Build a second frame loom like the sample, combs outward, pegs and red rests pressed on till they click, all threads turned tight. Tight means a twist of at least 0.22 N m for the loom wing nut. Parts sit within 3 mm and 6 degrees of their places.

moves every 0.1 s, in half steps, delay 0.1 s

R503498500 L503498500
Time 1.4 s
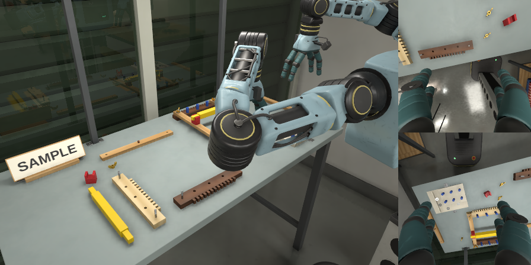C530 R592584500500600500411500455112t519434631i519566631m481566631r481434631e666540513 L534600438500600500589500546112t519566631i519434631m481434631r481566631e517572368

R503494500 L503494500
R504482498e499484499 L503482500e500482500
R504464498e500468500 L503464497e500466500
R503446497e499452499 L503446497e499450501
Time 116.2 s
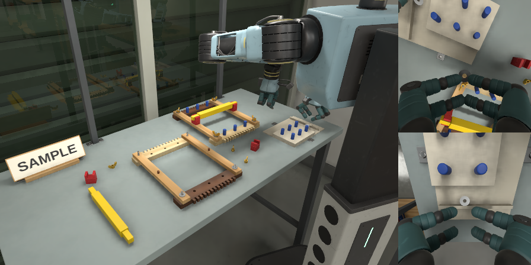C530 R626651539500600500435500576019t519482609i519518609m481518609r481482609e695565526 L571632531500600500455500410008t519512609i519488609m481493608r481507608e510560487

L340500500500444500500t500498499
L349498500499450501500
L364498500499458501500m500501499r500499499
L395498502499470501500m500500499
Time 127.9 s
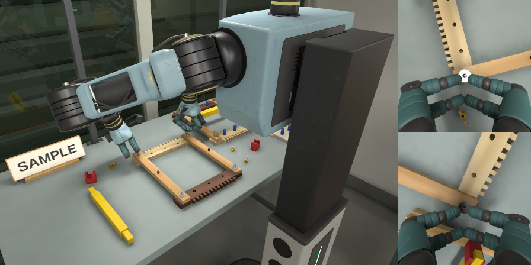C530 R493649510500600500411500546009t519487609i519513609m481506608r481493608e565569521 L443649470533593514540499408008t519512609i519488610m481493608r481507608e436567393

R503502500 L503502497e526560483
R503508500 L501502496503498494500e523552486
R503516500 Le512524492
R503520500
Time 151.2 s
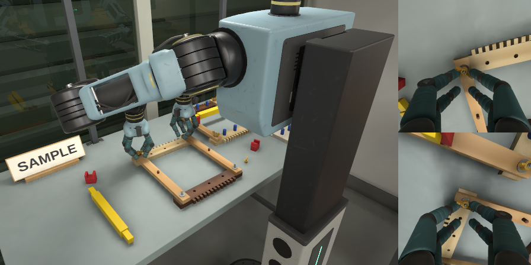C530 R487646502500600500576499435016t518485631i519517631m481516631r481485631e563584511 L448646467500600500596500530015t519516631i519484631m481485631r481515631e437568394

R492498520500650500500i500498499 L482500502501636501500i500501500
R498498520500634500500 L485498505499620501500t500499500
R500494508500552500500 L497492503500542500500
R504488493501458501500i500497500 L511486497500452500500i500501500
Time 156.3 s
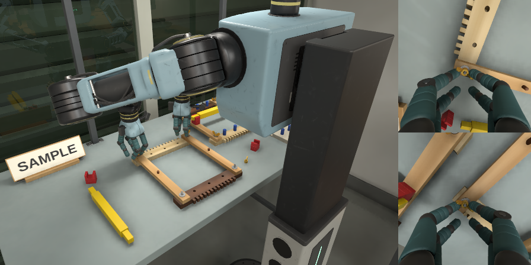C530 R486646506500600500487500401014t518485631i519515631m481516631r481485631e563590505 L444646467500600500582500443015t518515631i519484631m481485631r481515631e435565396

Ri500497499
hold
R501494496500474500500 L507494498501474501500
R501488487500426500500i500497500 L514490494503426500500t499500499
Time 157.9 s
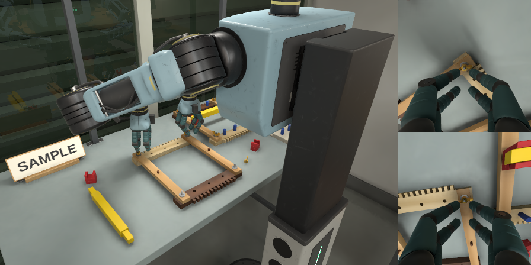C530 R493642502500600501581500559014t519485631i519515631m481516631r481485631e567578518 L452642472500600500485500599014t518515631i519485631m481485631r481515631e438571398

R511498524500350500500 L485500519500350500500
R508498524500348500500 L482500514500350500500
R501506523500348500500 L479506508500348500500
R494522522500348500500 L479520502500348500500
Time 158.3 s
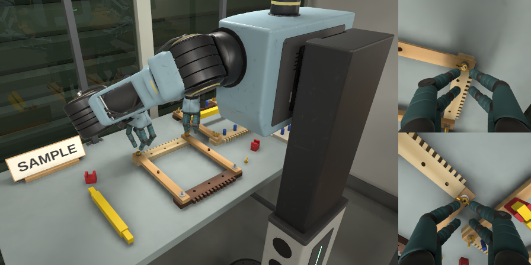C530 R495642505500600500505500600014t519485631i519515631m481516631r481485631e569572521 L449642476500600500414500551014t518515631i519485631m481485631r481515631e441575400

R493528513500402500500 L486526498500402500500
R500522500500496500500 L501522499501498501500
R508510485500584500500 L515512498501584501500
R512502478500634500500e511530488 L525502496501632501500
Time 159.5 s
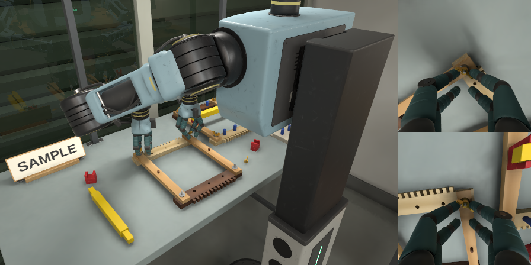C530 R493646501501600499591500541015t519485631i519516631m481516631r481485631e567580516 L452646471500600501506499600015t519516631i519484631m481485631r481515631e439572398

R477500501500652500500e482530467 L488500478499650501500
R478500507500652500500e482528467 L484498482500652500500
R481500512500652500500t500501500e482524470 L481500485500652500500
R484500518500650500500e485522470 L478498491500652500500i500501499
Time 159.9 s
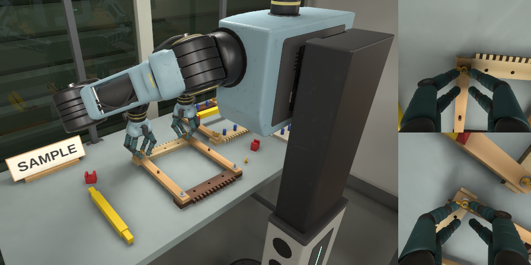C530 R489646501500600500589500455016t519484631i519516631m481516631r481485631e564585511 L450646468500600500581500559015t519515631i519484631m481485631r481515631e437568396

R490498520500650500500i500498499 L477498498501650501500
R495500523500652500500i500497499 L476498505501650501500i500502499
R501496514501598499500 L486496506500598500500
R503490500503504500500 L503490500500504500500i500503499
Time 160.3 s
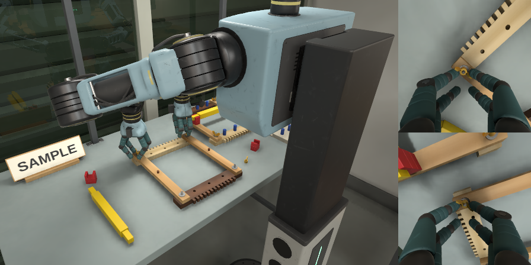C530 R486646505500600499511499401015t519484631i519516631m481516631r481485631e563589505 L445646467500600501594500465016t519515631i519483631m481485631r481515631e435564396

R505484486501416501500 L517484496500416500500
R509482478501368501500 L524480495500368500500e500502497
R515482478500352500500i500499500 L528482499500354500500i500501500
R518484481500350500500i500501500 L527484506500350500500i500499500
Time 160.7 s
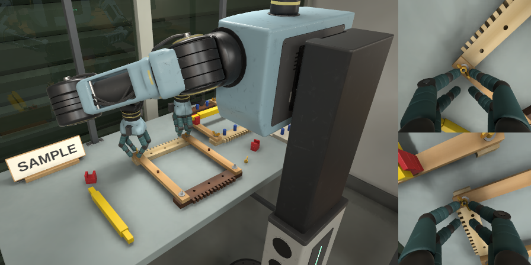C530 R487644503500600500551500414013t519485631i519514631m481516631r481485631e563586509 L447644467500600501600500506013t519515631i519486630m481485631r481515631e435565395

R523486486499350499500 L525486512499350499500i500499501
R525490490499350499500 L521490516499348499500
R528496496500350500500i500501500e517476526 L518496519499348499500
R527498500500350500500e518478525 L514498521500348500500
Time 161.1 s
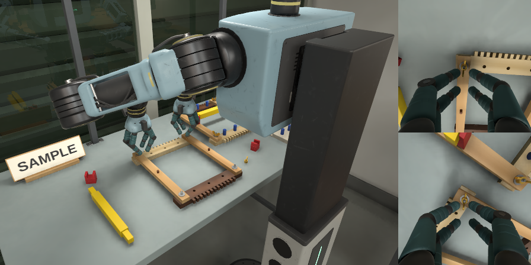C530 R489642501500600500597500474014t519485631i519515631m481516631r481485631e565583513 L451642469500600500568500574014t519515631i519485631m481485631r481515631e436567396

R527500506500348500500 L509498522500350500500
R523498510500348500500 L502498524500350500500
R521500516499350499500 L495500523500350500500
R518498519499350499500 L490500520500350500500
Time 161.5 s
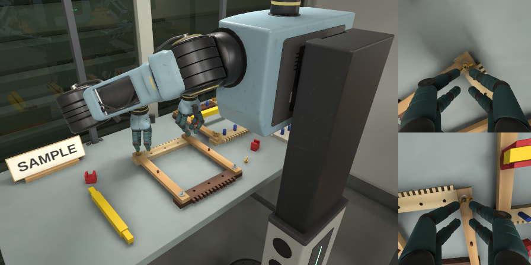C530 R494642502500600501574500567014t519485631i519515631m481516631r481485631e568577519 L452642473500600500474500597014t519515631i519485631m481485631r481515631e439572399

R512498522499350499500 L487500518500350500500
R508498524500350500500 L482498514500350500500
R500508524500350500500 L481506509500348500500
R495522523500350500500 L478520504500348500500
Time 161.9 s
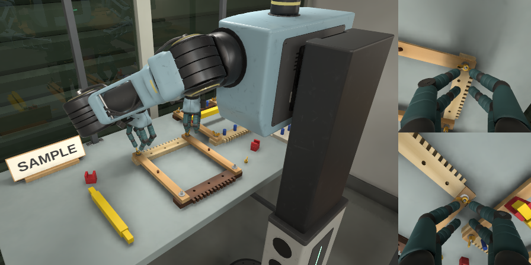C530 R496642505500600500506500600014t519485631i519515631m481516631r481485631e569573521 L450642476500600500414500551014t519515631i519485631m481485631r481515631e440574401

R493526513 L484528499500402500500
R500520500500496500500 L501522499501498501500
R505510486500584500500 L517510496501584501500
R510502477500632500500e512532487 L524502495501632501500
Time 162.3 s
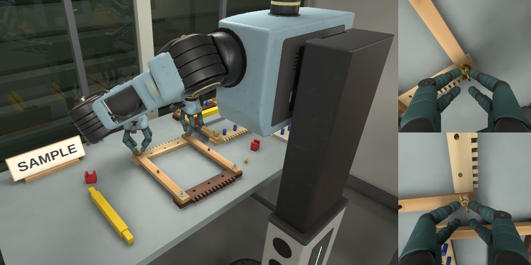C530 R495646508501600500455500589014t519485631i519515631m481516631r481485631e568572521 L447646477500600501400500500014t519515631i519485631m481485631r481515631e442577401

R507500474501648501500 L525498490500648500500
R502500474501650501500 L523500486500650500500
R492500476500652500500 L518500481500650500500
R486500479500650500500 L513500477501650501500
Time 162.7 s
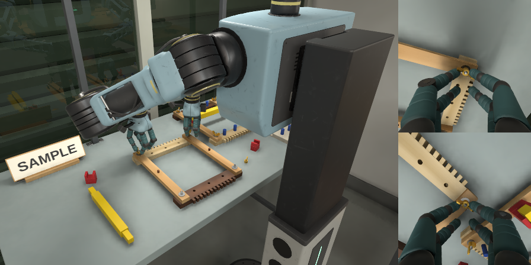C530 R495646504500600500537500593015t519485631i519516631m481516631r481485631e569577519 L451646475500600500434500575015t519516631i519484631m481485631r481515631e440574400

R482500481500650500500t500500501 L507500474501652501500
R481500485501650501500 L503500473499652501500
R478500488500652500500i500498500 L499498475499652501500e485472489
R477500495500652500500 L493498475499650501500i500501499e485472489
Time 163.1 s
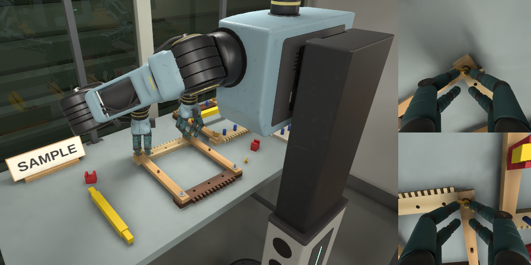C530 R493646501500600500591500541016t518485631i519517631m481516631r481485631e567581515 L452646471500600501506499600015t519515631i519484631m481485631r481515631e439571398

R477500501500652500500i500497500 L489498479500650500500
R478500507501650501500 L484500482500650500500
R481500512501650501500i500496499 L480500487500652500500
R482500516500650500500t500500499e486524468 L478498491500652500500t499500500
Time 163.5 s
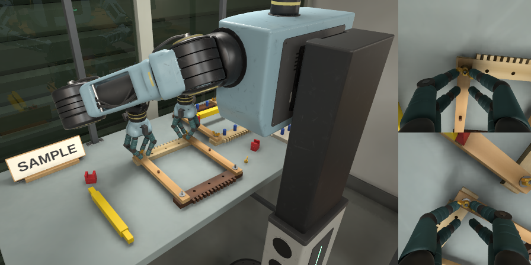C530 R489646502501600500589499454016t518484632i519517632m481516631r481485631e564585511 L450646468500600501581500559016t519515631i519483631m481485631r481515631e436567396

R488500522500650500500i500496499e489524468 L477498498500652500500i500503499
R494500524500650500500i500496499 L479498505500650500500i500504499
R499500518501624501500 L482498508501624501500
R502500513501578501500t500501500i500497499 L492498506501578501500i500504499
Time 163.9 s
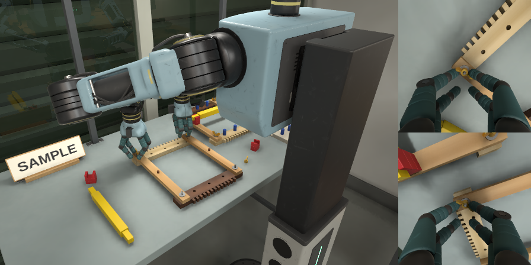C530 R486646505501600499511499401015t518484631i519515631m481516631r481485631e563590505 L445646467500600500593500464016t518515631i519483631m481485631r481515631e435563396

Li500504499
Rt500502500 Li500504499
R501498499500502500500i500498499 Lt501500500
Li500505499
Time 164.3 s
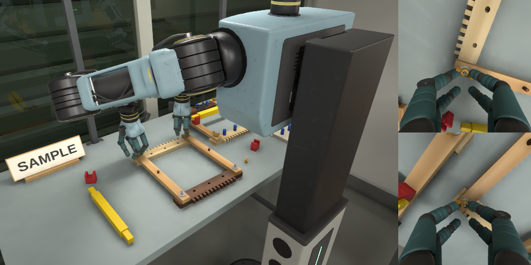C530 R486646506500600500487500401014t518484631i519514631m481516631r481485631e563591504 L444646468500600501582500443016t518515631i519484631m481485631r481515631e435563397

hold
R501498499500492500500i500499500 L504498498500492500500
R502494491501450501500 L510492495500450500500
R504490484501402501500 L518488492500404500500
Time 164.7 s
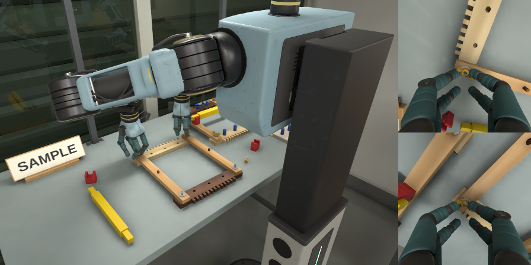C530 R486646506500600500490500401013t518485631i519514631m481516631r481485631e563590504 L444646468500600501584500446015t519516631i519485631m481485631r481515631e435563396

R506484478501366501500i500500499 L524482492499368499500
R512484478500354500500i500501500 L528482496499354499500i500500499
R518482481500350500500t500499500i500502500 L527482503499350499500i500498500
R521484484500350500500e513476528 L526484510500348500500i500497501
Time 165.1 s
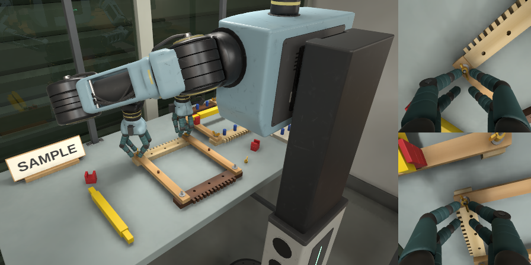C530 R486644503500600501551501414012t518485631i519514630m481516631r481485631e563587508 L447644467500600500600500506011t519516631i519488630m481485631r481515631e435564395

R525488488500350500500e514478526 L523488513500348500500
R527494492500350500500 L519494518500350500500
R528498499500350500500 L515498519500350500500e509516519
R527500503501350499500 L511498524500350500500
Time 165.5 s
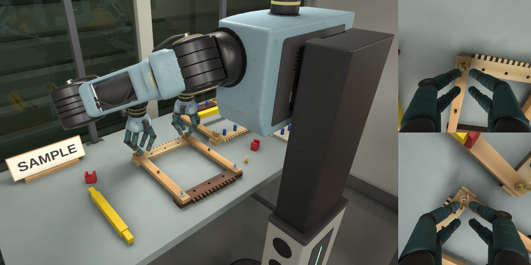C530 R490642501499600500599501485015t518484631i519515631m481516631r481485631e566583513 L451642469500600500559500581014t519516631i519485631m481485631r481515631e436567396

R526498510501350499500 L505500524500348500500
R523498513501348499500 L500498524500348500500
R519498518500348500500 L491498522500348500500
R515500522499350499500 L488498519501350499500
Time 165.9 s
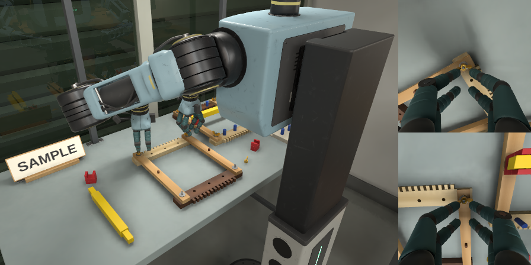C530 R494642503500600501566500575015t518484631i519515631m481516631r481485631e569576519 L452642474500600500463500593014t519516631i519485631m481485631r481515631e439571400

R508498524500350500500 L484498515501350499500
R502500524500350500500 L481502512500350500500
R497514521500348500500 L478514507500350500500
R494526519500366500500 L480526501500364500500
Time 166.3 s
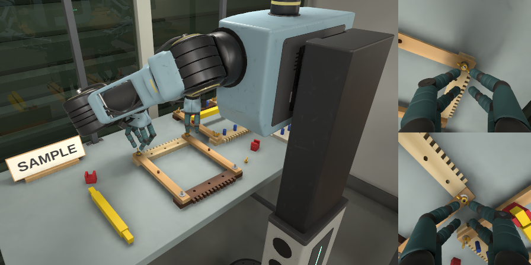C530 R496642506500600500494500600015t518484631i519515631m481516631r481485631e569572522 L449642476500600501409500541014t519516631i519485631m481485631r481515631e440574401

R497526506500448500500 L494526497500448500500
R504516493500542500500e501520490 L510516498500542500500
R509506481500614500500e509530487 L521506498501616501500
R510502477500642500500 L527500495501642501500
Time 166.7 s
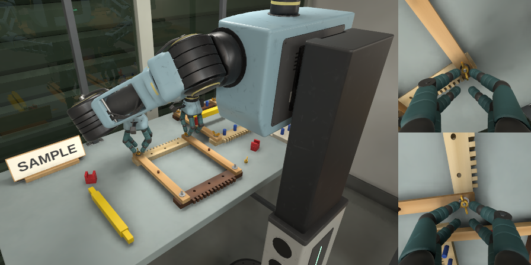C530 R495646508500600500454500589015t518484631i519515631m481516631r481485631e568572521 L447646476500600500400500500014t519516631i519485631m481485631r481515631e442576401

R506500476500650500500 L526498489501650501500
R499498475500652500500 L522500485500650500500
R492498476500652500500 L516500479499652501500
R486498479500652500500 L512500478499650501500t499499500
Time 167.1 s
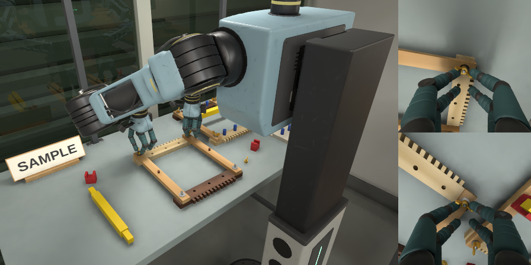C530 R496647504500600500536500593016t518484631i519516631m481516631r481485631e569577519 L451646475500600501434499575015t519516631i519485631m481485631r481515631e440574401

R484500485500650500500t500501500 L506498476501650501500
R483500489500650500500 L502500474500650500500
R480500495500650500500 L495500476500652500500
R479500500500652500500t501501500i500499501e484532467 L491500478500652500500e485472492
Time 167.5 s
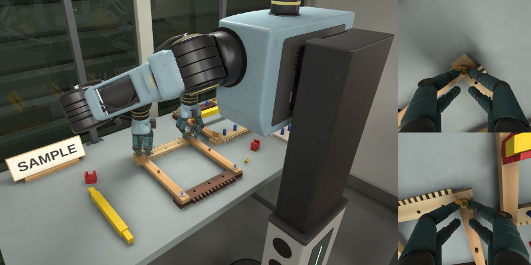C530 R493647501500600500595500531016t518484631i519516631m481516631r481485631e568582515 L452646471500600501516499599015t518516631i519484631m481485631r481515631e438570399

R479498505500652500500 L485498481500652500500
R481498509500652500500 L481498485500650500500t500499499
R484500515500650500500t500501499 L478498491500650500500
R488500519500650500500i500498499 L477498495501650501500
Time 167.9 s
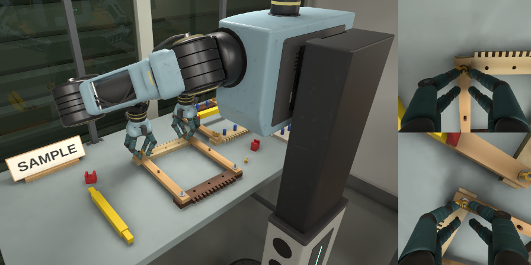C530 R488646502500600500577500436015t519484632i519516632m481516631r481485631e565588509 L450646468500600501592500539015t518516631i519484631m481485631r481515631e436565397

R493500523500650500500 L477500501501652501500
R500498521500636500500 L480498507501636501500t500499500i500501499
R500494508501554501500 L494494503499554501500
R504488493501458501500e499496504 L510486498500458500500
